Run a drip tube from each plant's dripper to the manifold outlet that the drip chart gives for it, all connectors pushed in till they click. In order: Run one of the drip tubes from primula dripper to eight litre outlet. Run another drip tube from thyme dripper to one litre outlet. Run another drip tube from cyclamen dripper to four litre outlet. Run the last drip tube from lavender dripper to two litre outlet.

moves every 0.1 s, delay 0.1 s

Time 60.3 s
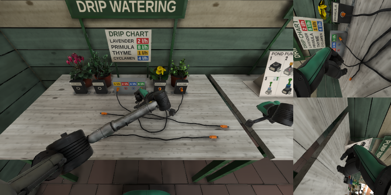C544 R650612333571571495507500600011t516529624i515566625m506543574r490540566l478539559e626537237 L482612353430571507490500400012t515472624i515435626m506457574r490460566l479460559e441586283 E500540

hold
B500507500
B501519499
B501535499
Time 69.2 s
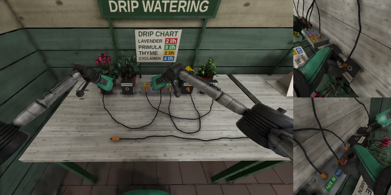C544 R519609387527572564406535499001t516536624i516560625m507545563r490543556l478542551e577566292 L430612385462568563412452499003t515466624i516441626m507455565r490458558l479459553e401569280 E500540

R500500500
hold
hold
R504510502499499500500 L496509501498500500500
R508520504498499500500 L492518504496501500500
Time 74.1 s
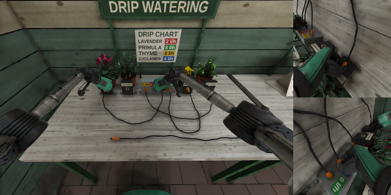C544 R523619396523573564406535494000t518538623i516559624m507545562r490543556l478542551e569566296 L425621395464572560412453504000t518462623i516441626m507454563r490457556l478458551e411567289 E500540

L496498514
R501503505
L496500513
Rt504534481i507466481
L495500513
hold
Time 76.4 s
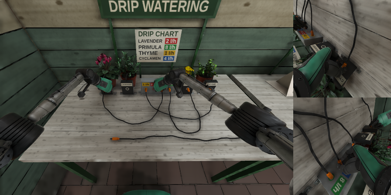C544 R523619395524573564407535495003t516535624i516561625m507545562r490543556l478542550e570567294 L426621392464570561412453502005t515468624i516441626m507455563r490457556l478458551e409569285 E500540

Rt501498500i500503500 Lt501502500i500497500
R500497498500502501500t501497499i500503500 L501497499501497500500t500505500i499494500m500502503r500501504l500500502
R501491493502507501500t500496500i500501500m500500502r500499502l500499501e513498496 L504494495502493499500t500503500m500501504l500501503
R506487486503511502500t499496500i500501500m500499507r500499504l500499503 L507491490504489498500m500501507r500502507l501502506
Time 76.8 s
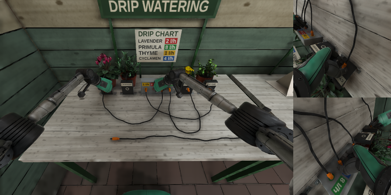C544 R523619395524574563406535495007t517533624i516564625m507545562r490543556l478542550e571567294 L426621392463570561412453501009t515470624i516438626m507455563r490457556l478459551e408569285 E500540

R515486478504515502500m500498507r500498507l501498506 L510488485505486497500m500500504
R526489471503517502500t499498500m500499506l501499504 L513489478505484497500i500500499r500500503l500500503e481507483
R536490467504517502500m499501504r500499503 L515488472505483497500m499500502r500500502l500500502
R543493465504517502500i499500500m499501503r500500502l500500502 L517491468505482497500r500500502l500500502
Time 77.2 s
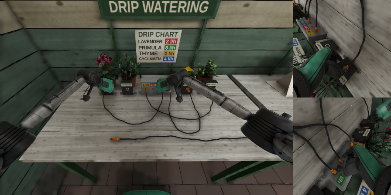C544 R531614385535571561407532517011t516529624i516565625m507543570r490540562l478540556e587569286 L430617386453568557412457480012t515472624i515435625m507456569r490459563l478460557e401572278 E500540

R546495464504517502500r500500502 L517493466505482496500m500500502
R546497465503518503500m500500502 L517495465505482496500m500500502r500500502
R547498466503518503500r500500502l500500502 L516497464505483497500m500500502
R547500467503518502500m500500502 L515499465505483497500m500500502
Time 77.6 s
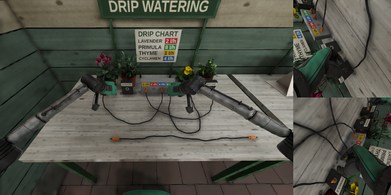C544 R549612371546569555412527540011t516528624i515565625m506544573r490540564l478540557e604568271 L436614372444566549418463456012t515472624i515434625m506456572r490459566l479460559e397576270 E500540

R548502467504517502500l501500501 L515501465505483497500m500500502l500501501
R548502467504517502500l501499501 L515501465505482497500m500500502
R548503467504518502500 L516502464505482497500
R548504468503518502500 L515503465505482497500
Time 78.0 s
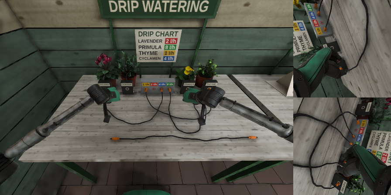C544 R566612359555568548422522559011t516528624i515565625m506544574r490540566l479540559e613565260 L441614359437565542428469438012t515472624i515434625m507457574r490459566l478461560e397581265 E500540

R548505468503518502500 L514504465505483497500
R549505469504518502500 L514505465505483497500
R549506469504518502500 L515505465505483497500
R549506469504517502500 L514506465505482497500
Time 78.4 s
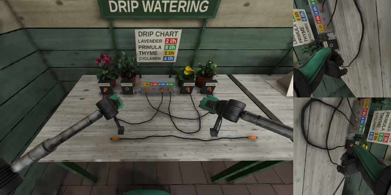C544 R586614346563568537438516577011t516528624i515565625m506544574r490540566l479539560e621555246 L447615345431566531443478421012t515472624i515434625m506457574r490459566l478461560e401587261 E500540

R548507468503517502500 L514507466505482498500
R548509468503518502500 L514509466505483498500
R549510469503518502500 L514510466505483497500
R547511471504518502500 L512511468505483497500
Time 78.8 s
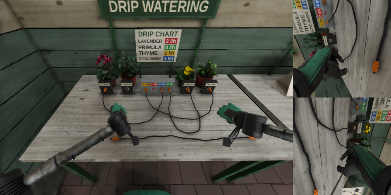C544 R608617331569568524460509591011t516528624i515565625m506544574r490540566l479539560e626537237 L454618329427567518466487407012t515472624i515434625m506457574r490459566l478461560e409595255 E500540

R544511473504518502500 L511512470505482497500
R537512476504517502500 L510512476504483498500
R530511481504516502500 L508512481504484498500e523513486
R521510487503513502500 L505510488504487498500e521512484
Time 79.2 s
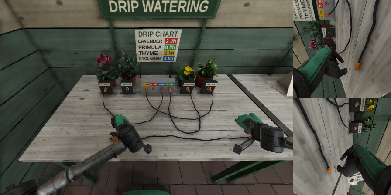C544 R624621321571569511482503598011t516528624i515565625m506544574r490540566l479539560e626531235 L458623317428569505488495401012t515472624i515434625m506457574r490459566l478461560e417601251 E500540

R513508492502510501500 L503508492503490498500e517510485
R506505495501506500500 L501504496e512507490
R502502498500503500500 L500502499500498500500e508504492
L500500500e505502495
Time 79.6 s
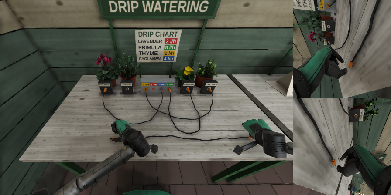C544 R629624317571570505494500600011t516528624i515565625m506544574r490540566l479539560e626532235 L459626314429570499500499400012t515472624i515434625m506457574r490459566l478461560e422604247 E500540

hold
hold
hold
R500504501500501500500 L499504500
R500509501500502500500 L499509500e503503491
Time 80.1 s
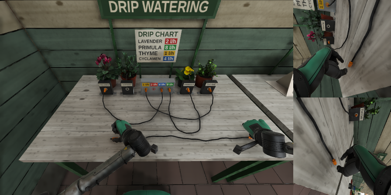C544 R629625317571570504494500600011t516528624i515565625m506544574r490540566l479539560e626533235 L459626314429570499500499400012t515472624i515434625m506457574r490459566l478461560e423604245 E500540

R500514500500503500500 L499515500501499500500e507505484
R500515500500503500500 L500516500e510506482
R500512500500503500500 L500513499e509504485
R500508500 L499508499e506503489
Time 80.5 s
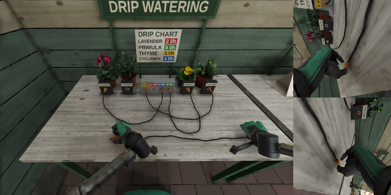C544 R629629317571571502498500600011t516528624i515565625m506544574r490540566l479539560e626538236 L459631314429570499501499400012t515472624i515434625m506457574r490459566l478461560e426606241 E500540

R500503500 L500504500e504502494
hold
Rt500500501 L500500500
Rt500502500i500497500
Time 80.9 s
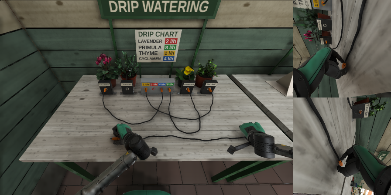C544 R629631317571570500499500600011t515529624i515565625m506544574r490540566l479539560e626540237 L459633314429570499501499400012t515472624i515434625m506457574r490459566l478461560e428607238 E500540

Rt501505499i501494499m500500497r500500498l500501498
Rr500500497l500500497 Lt500495500i500504500
Rm500500497
Rm500500497r500500497l500500498 Lt500495500i500504500
Rt500501500m500500497l500501498 Lt500495500i500504500
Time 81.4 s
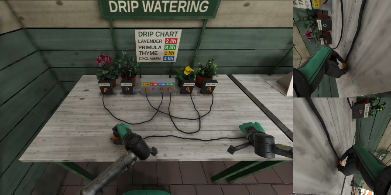C544 R629631317571570500499500600005t515533623i516561624m506544571r490540563l479539557e625540237 L459633314429570499501499400007t515469625i515437625m506457574r490459566l478461560e428607238 E500540

Rm500500497r500501498 Lt500495500i500504500
Ri500498500r499501498l500501498 Lt501495500i501504500
Rt500501500 Lt501498499i501503499
Lt501494498i501507498m500500498r500500498l501499498
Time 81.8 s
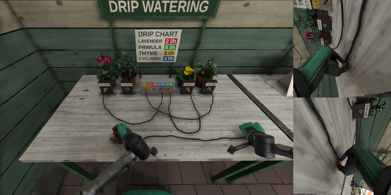C544 R629631317571570500499500600004t515533623i516560625m506544568r490541560l478540554e625540237 L459633314429570499501500400002t515465625i516439626m506456574r490459566l478461560e428607238 E500540

Rt500502500i500498499 Lt501490496i501511496m500500497r500500497
Ri500497499 Lt501489496m500500497l501499497
R500499500 L500499500t501493498i501507498m500500497r500500497l501500497
R500497500t500502500 L500496500t501496499i501504499m500500497r500500497
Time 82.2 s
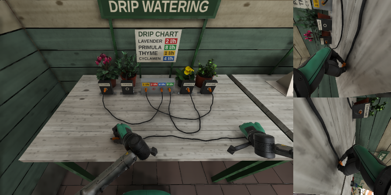C544 R629631317571570500499500600003t515533623i516560624m506544567r490541560l478541554e626540236 L459633314429570499501500400001t515465624i516441625m507456572r490459564l479460558e428607238 E500540

R499492504500498499500 L500493502499502500500m500500497l500500498
R498487510499494499500t500503500 L501491505499506500500m500500497r500500497l500500498
R495481519499490499500t500503499 L500489509499511500500r499499498l500499499
R491476527498486500500t500504499 L500486514498514501500
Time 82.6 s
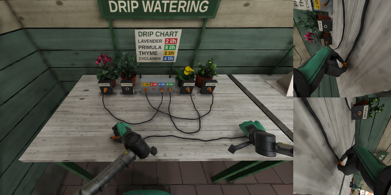C544 R629628320572570503494501600003t515533624i516560624m506544567r490541560l478541554e626537236 L459630315429570502496498400002t515465624i516440625m507456568r490459560l479460554e426606239 E500540

R484472534498484500500 L499483518498515501500
R476471539498484499500 L499481521498516501500
R468473540498484499500t501504499i501496499m500500499 L499481523498517500500
R462476539498483499500t501505499i501494499m500500498r500501499l501500499 L500481525498516500500
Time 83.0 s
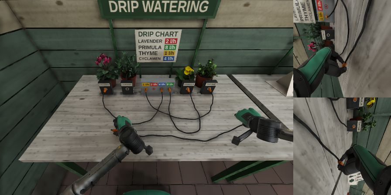C544 R621617334570569516474504596003t515534624i516560625m506544567r490541560l478541554e625539238 L459624323430569515475495403002t515465624i516440625m507456567r490459560l479460554e420604243 E500540

R459479537498483499500t501506498i501493498m500500497r500501498l501501498 L501482525498516500500t500494498i500505498m500500499l500500499
R455482535498483500500t501508498i501493498e494525519 L501482525497516501500t500493498i500506498r500499499
R453484533498484500500t501509497i501492497m500501498r500501498l500501498 L500483526497517501500t501492498i501508498m500499498r500499498l500499498
R451486532498484499500m500501498r500501498 L500484527498516501500t501491497i501509497m500500497r500499498
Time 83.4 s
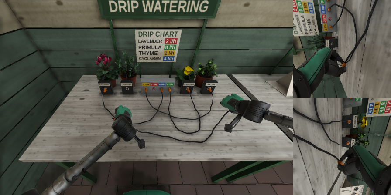C544 R604609349565570530453507588002t515534624i516559625m506544565r490542558l479541552e623549245 L459616333434570527454491412002t515465624i516440625m507456566r490458559l478459553e416601250 E500540

R450490529498483499500t501510497i501491497 L500485527498516500500t501490497i501510497m500500497r500499498l500499498
R449491528498483499500 L501486527498516500500i502510496m500500498r500499498
R448493527498483499500 L501487528498516500500t501489497
R447494526498484499500 L501488528498516500500
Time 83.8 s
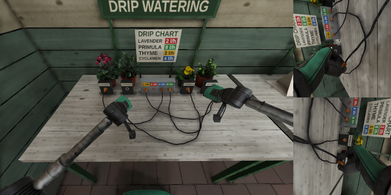C544 R584605361559570541435511575002t515535624i516559625m506545563r490543556l478542551e617559256 L460611345441570539436488424001t515465624i516441625m507456563r490457557l478458551e413597256 E500540

R446495524498484499500 L501489529498517500500
R446496523498484499500 L501490530498517500500
R445498522498483500500 L501491530498516501500
R445499521498483500500 L502493530498516501500
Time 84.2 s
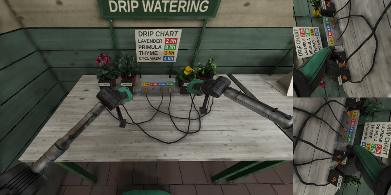C544 R562603371550570551420514558002t515535624i516559625m506545563r490543556l478542551e607566269 L461607357450571549421485441001t515464624i516441625m507455563r490457556l478458551e411592264 E500540

R445501520498483500500 L503495530498516500500
R445502518498484499500 L502496530498516500500
R444503517498484499500e468500529 L502498531497516500500
R443504516498484499500 L503500531497517500500
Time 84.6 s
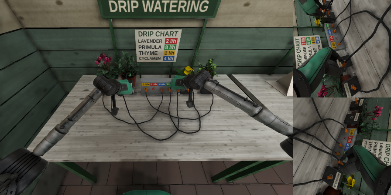C544 R543604379539572558410516541002t515535624i516559625m506545563r490543556l478542551e598568278 L462605368459573556411483457001t515464624i516441625m507455563r490457556l478458551e410587270 E500540

R446505515498484500500 L504503529498517500500
R449507512498483500500 L504507526498517501500
R456505509498484500500 L503508522498516501500
R464504507498485499500 L503508517498515500500
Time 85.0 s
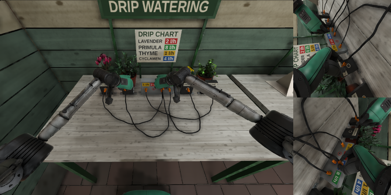C544 R520607385527573563404519519002t515535624i516559625m506545563r490543556l478542551e584568288 L463607380472575560404481479001t515464624i516441625m507455563r490457556l478458551e413582278 E500540

R475503505498488500500 L502507511499512500500
R484502503499491500500 L502504506499509500500
R492502500499494500500 L500502503499506500500t502493498i501507498
Rt501506499i501494499 Lt501496499i500504499r500500501
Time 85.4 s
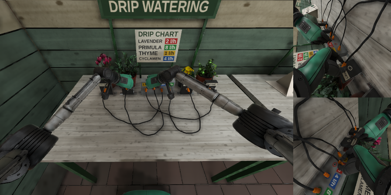C544 R509608387516575564402520502002t515535624i516559625m506545563r490543556l478542551e575567293 L465610386482576563402480496001t515464624i516441625m507455563r490457556l478458551e416578283 E500540

R499500500t501503499i500497499m500500501 L500500500m500500502r500501502l501501501
Rm500499502r500500501l501499501 Ll501501502
Rm500499503r500499502l501499502 Lm500500503r500501502
L500500500
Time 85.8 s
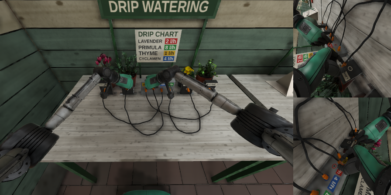C544 R507609388515575564402520499003t515534624i516559625m507544564r490543557l478541552e574567293 L465610386484576563402481499002t515465624i516440625m507456565r490458558l479459552e416578283 E500540

hold
hold
hold
R502510502497503500500 L498510501500498500500
R504520504495505500500 L496521504499497500500
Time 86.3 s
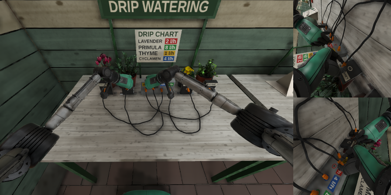C544 R508610388515576563402520500002t515534624i516560625m507544566r490542558l479541553e573567294 L464611386484576563402481498002t515465624i516440625m507455566r490458559l479459553e416578283 E500540

R504525505493506500500 L495527505498497501500
R503521506494505500500 L495522507499497500500
R502514506496503500500 L496514505499498500500
R501506505498502500500 L498507504
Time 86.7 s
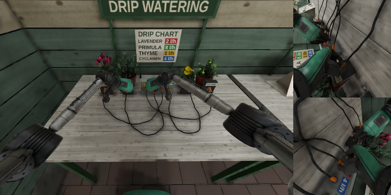C544 R509618390519580556402520505002t515534624i516560625m507544566r490542558l479541553e569568294 L462620388481577560402480495002t515465624i516440625m507455566r490458559l479459553e418579283 E500540

R500501504 L500502504
R500500504 L500501504
R500500504 L500500504
R500499504 L500499504
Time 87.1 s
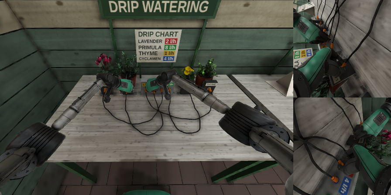C544 R509619392520581555402520506002t515534624i516560625m507544566r490542558l479541553e566567295 L462622390481578560402480495002t515465624i516440625m507455566r490458559l479459553e420578285 E500540

R500499504 L500499504
R500499504 L501499504
Rm500500501r500500501l500500501
Rt499505499i501495499 Ll500500501
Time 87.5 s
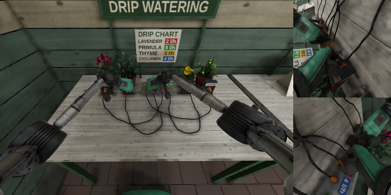C544 R509619393520581555402520506002t517534624i516559625m507544566r490542559l479541553e564567296 L463621391481578560402480495002t516465624i516440625m507455566r490458559l479459553e422578286 E500540

Rt499507498i501494498m500501499r500500499l500500499 Lt499494498i501506498
Rt499508498i501493498m500501498r500501498 Lt499493498i501507498m500500499r500500499l500500499
Rt499509498i501492498l500501498 Lt499492497i501508497m500500498r500499498l500499498
R501500503t499512496i501489497m500500498r500501498 L498500502t500488496i502512496m500500497
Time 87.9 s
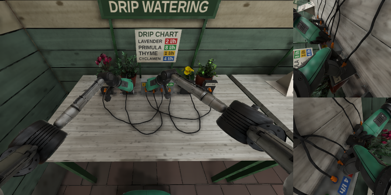C544 R509619393520581555402520506002t517535624i516559625m507545565r490542558l478541552e564567296 L463621391481578560402480495002t516465624i516440625m507455566r490458559l478459553e422578286 E500540

R502500504501499500500i502488496 L498500503500502500500t500487496i502513496r500499498
Rt499513496i502487496l500500499 L498500504l500500499
R502501505 L498500505t500487496
L498500505
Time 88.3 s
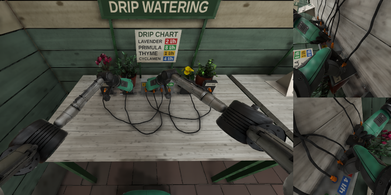C544 R510619394519581556402520505001t517535624i516558625m507545563r490543556l478542551e564566297 L462621392482578560402480497001t516464624i516441625m507455563r490457556l478458551e422577287 E500540

hold
hold
L499501504
hold
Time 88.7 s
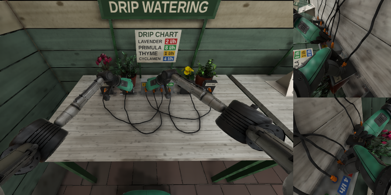C544 R510619394519581556402520505001t517535624i516558625m507545563r490543556l478542551e564566297 L462621392482578560402480497001t516464624i516441625m507455563r490457556l478459551e422577287 E500540

Rt499514495i502486495 Lt500486495i502514495m500499499
R501501504t500515494i503485494 L498501505t500485494i503515494
R501500505500500500500
Ri502485494 L499501506
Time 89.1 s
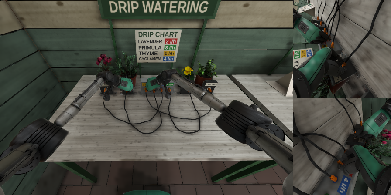C544 R510619394519581556402520505001t516535624i518558625m507545563r490543556l478542551e563566297 L462621393482578560402480497001t516464624i517441625m507455563r490457556l478459551e422577287 E500540

R501500505
L499501505
hold
hold
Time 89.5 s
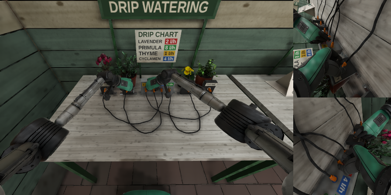C544 R510619394519581555402520504001t516535624i516558625m507545563r490543556l478542551e563566297 L462621393482578560402480497001t515464624i517441625m507454562r490457556l478459551e423576288 E500540

R502502505t501526489i504477489l501500501 L499501505500498500500t502475489i503524489m500501501
R503502506501500500500t503536482i507467481 L499501506500496500500t504464481i506534481
Rt503536481i507466480l501500500 L499501507500496500500t504464481
R503501508t503536480 L499501508i506534480
